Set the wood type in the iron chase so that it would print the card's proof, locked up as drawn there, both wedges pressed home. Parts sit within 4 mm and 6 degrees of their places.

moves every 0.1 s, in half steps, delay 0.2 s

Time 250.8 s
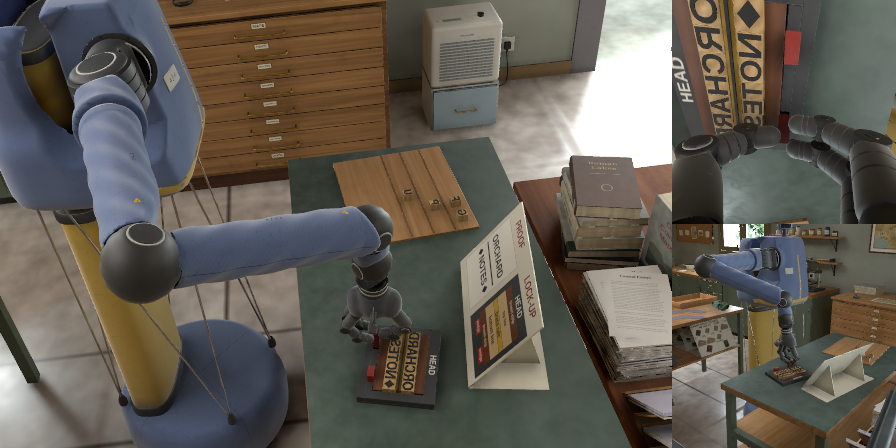C540 R500811523500599517401497514007t500485658i515514660m485514660e414686456

R500500504490500502500
R500500506486500503500
R500502508484500503500
R500500508486500503500
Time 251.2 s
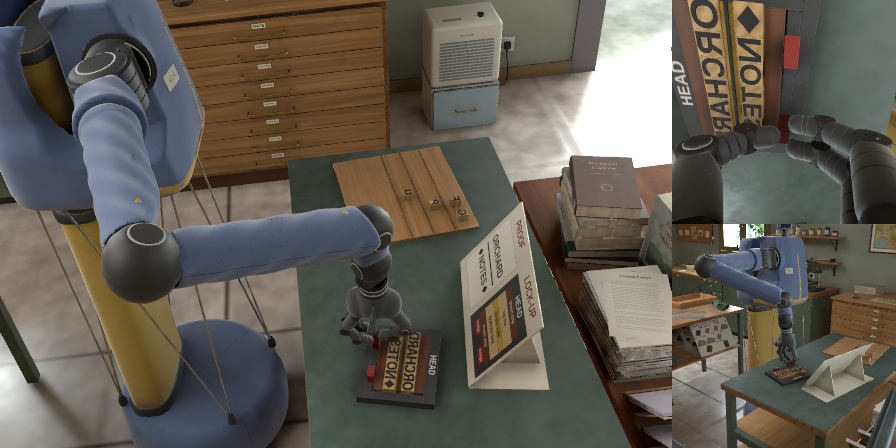C540 R500811523499599513401497514007t500484658i515514660m485514660e417685458

R500500506486500501500
R498498504
hold
hold
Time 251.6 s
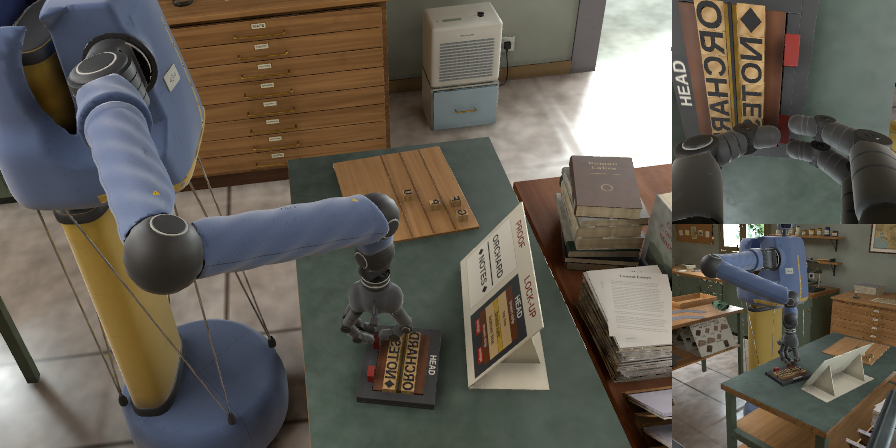C540 R501812523498600503401497515007t500484659i515514660m485514660e423684460

hold
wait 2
R498498502
hold
hold
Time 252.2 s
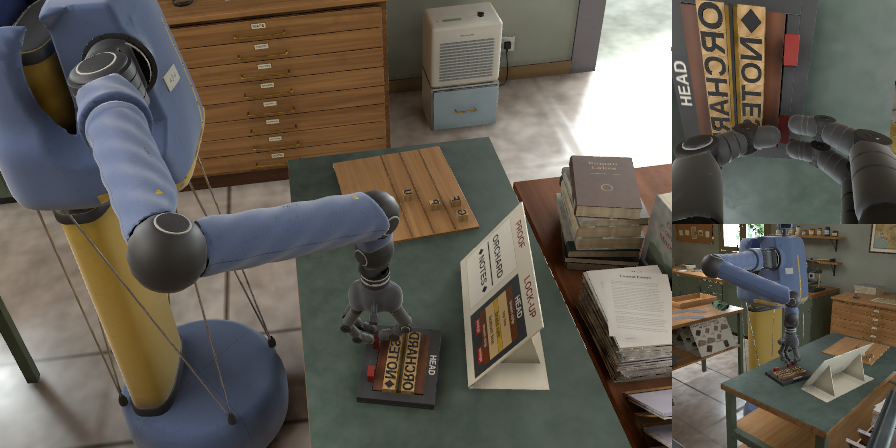C540 R500812523498600503401497515007t500484659i515514660m485514660e423684460

hold
R496500504498500502500
R498502506494500502500t500504497i500497498m500498500
R498506506e514496505
R498510504
R498514502
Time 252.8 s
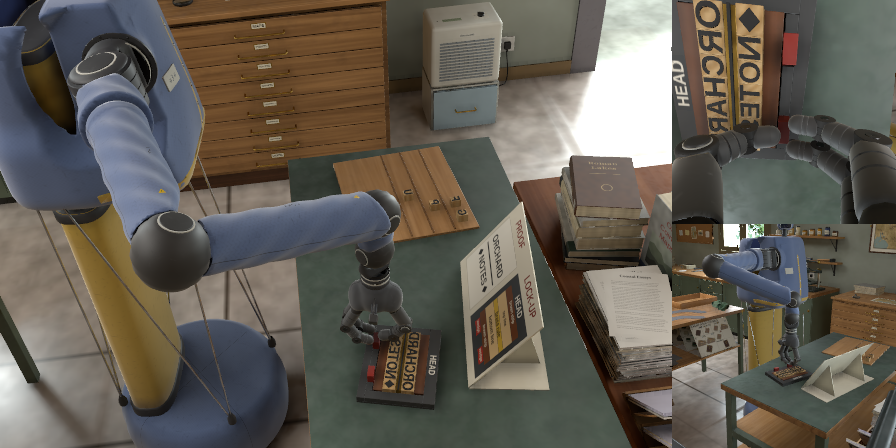C540 R500813524497600500401497515007t500485658i515514660m485514660e426684461

R498518502
R498516500
hold
R498504500
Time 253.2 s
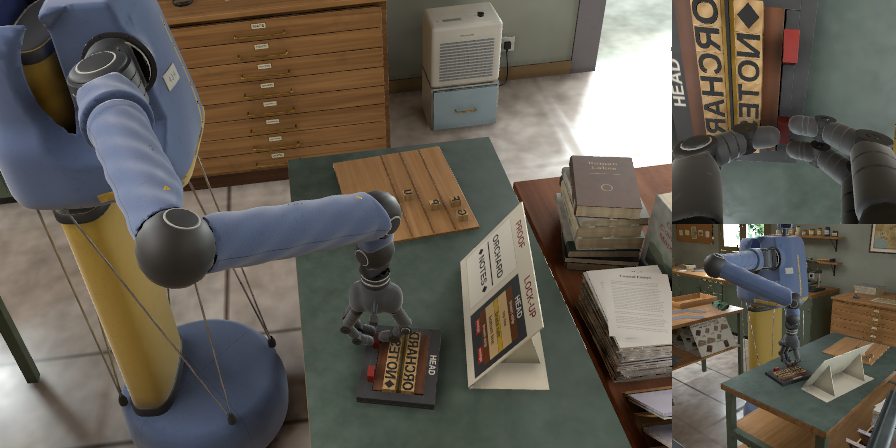C540 R500815524497600500401497515007t500484657i515514658m485514659e427684461

R498496502
R498488502
R496484502t500504499m500497499
R496484502
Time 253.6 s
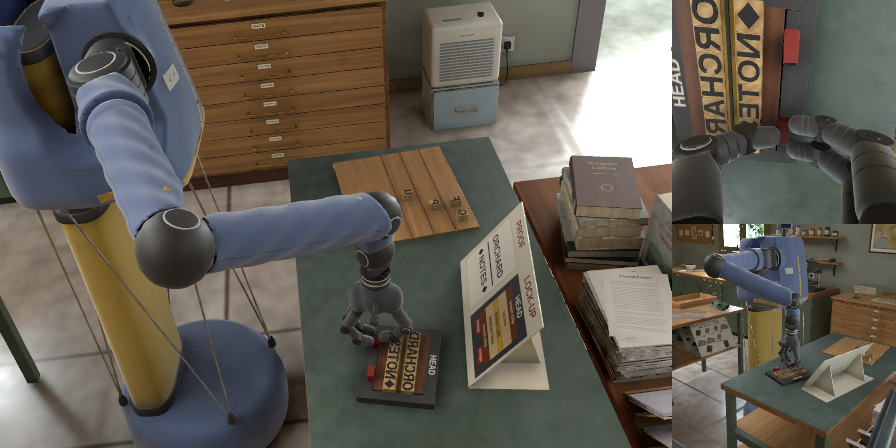C540 R500814524497600500401497515007t500485658i515514660m485514660e426684461

hold
R498492504i500498500
Rm500499500
Rt500502502i500497502m500497502
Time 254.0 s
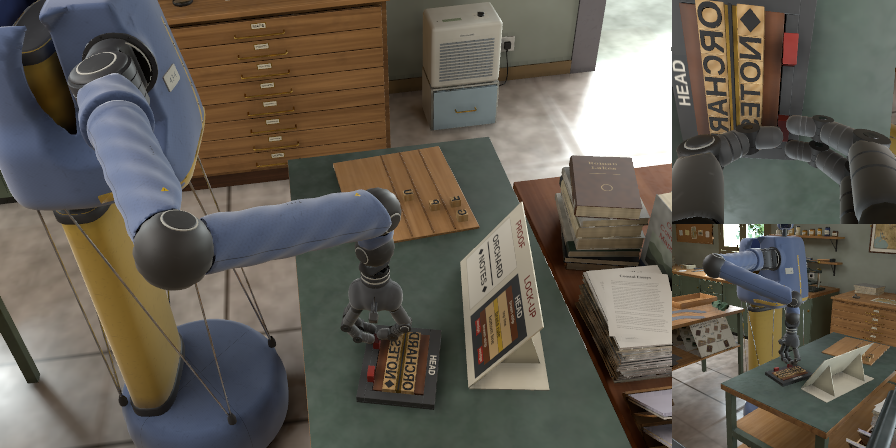C540 R500812524497600500401497515001t500488657i515511658m485512658e426684461

Rt500503502
R498496502t500493502i500507501m500506501
R498486502t500483502i500516500m500515500
R498474500t500476501i500521500m500522500
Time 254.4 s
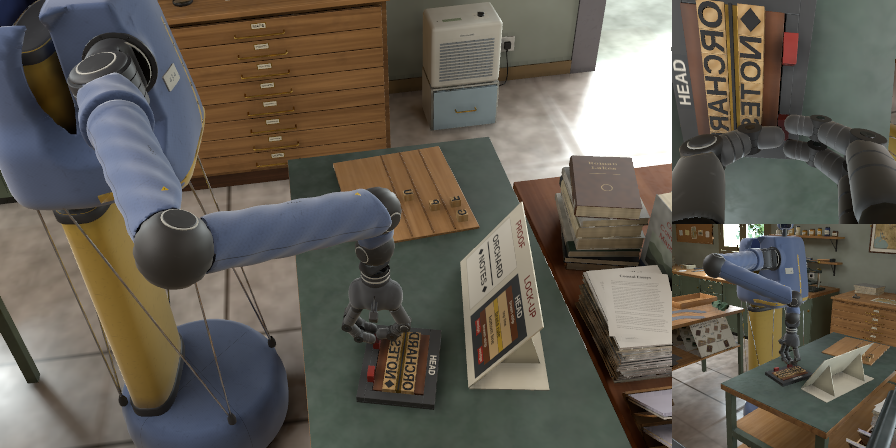C540 R500812524497600500401497515000t500489659i515510660m485510660e426684461

R498456496t500479505i500527511m500527511
R500438490t500479514i500522516m500522516
R505420470500500498500t500475515i500525514m500524514e468478490
R511414448500500498500t500480511m500515507
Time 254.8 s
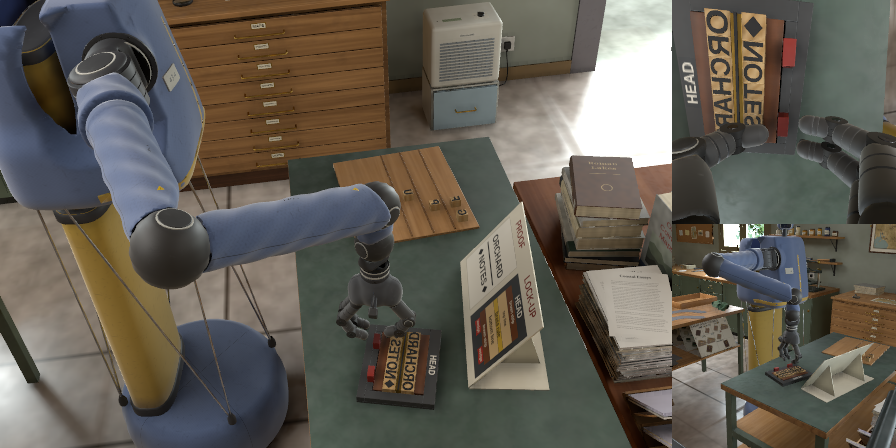C540 R500804522497600500401497515054t500462665i515539670m485539670e423682460

R515424433500500498500i500513503m500513503
R516442429500500498500i500507502m500507502
R511466446
R508482466498500498500t500498500
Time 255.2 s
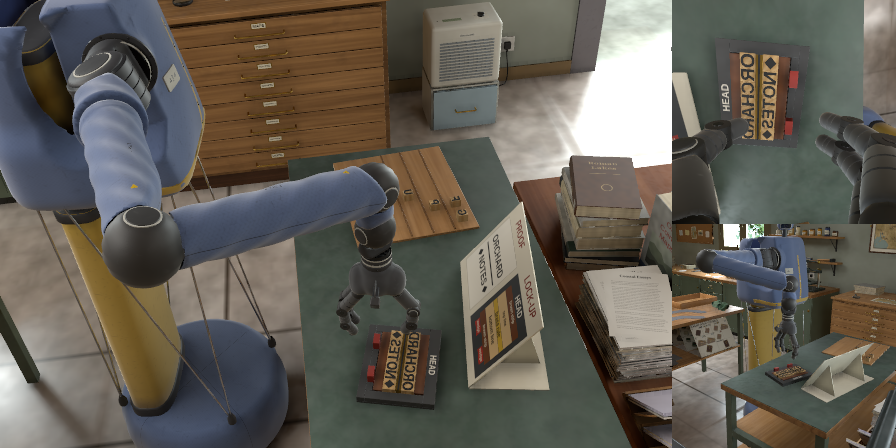C540 R503790511499600501401499515090t500442677i515555677m485555677e413679456

R503492486
hold
hold
hold
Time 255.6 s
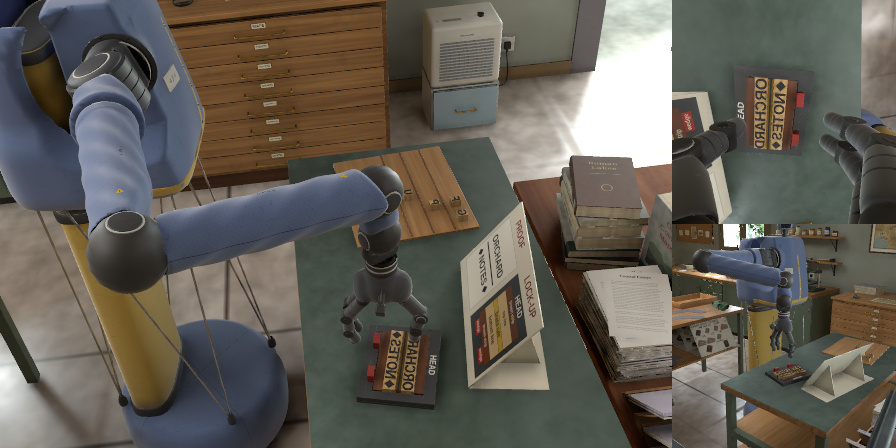C540 R505787505500600501401500515095t500440677i515558678m485558678e411679456

hold
hold
hold
hold
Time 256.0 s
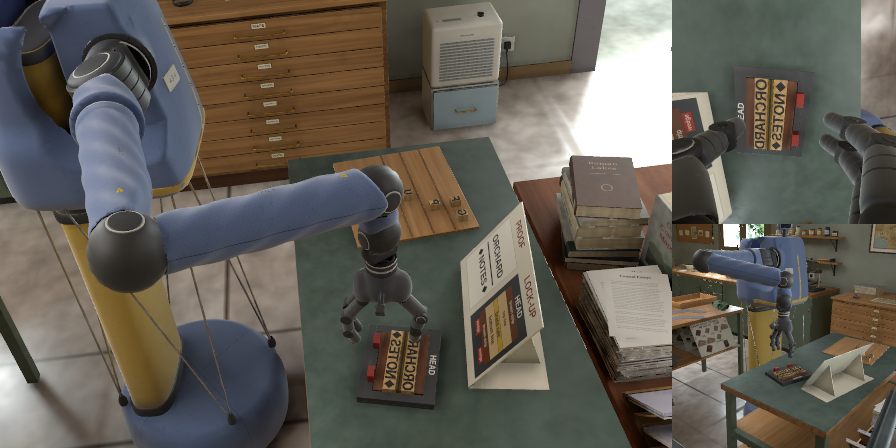C540 R505787505500600500401500515095t500440677i515558678m485558678e411679456

hold
hold
hold
hold
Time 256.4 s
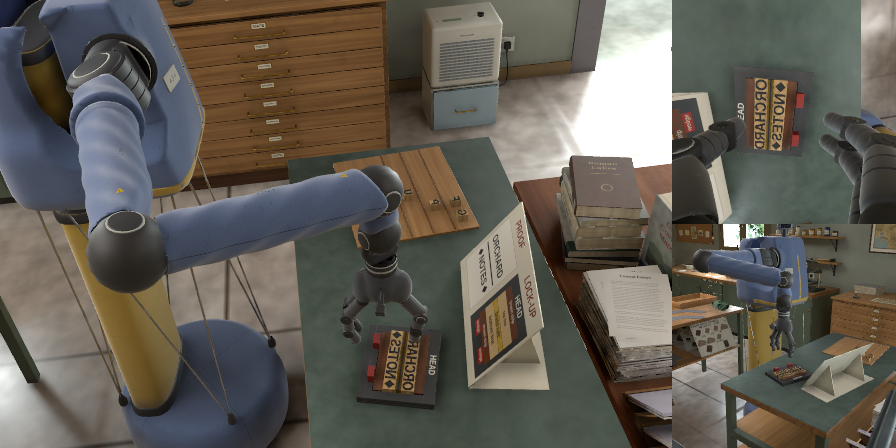C540 R505787505500600500401500515095t500440677i515558678m485558678e411679456

done
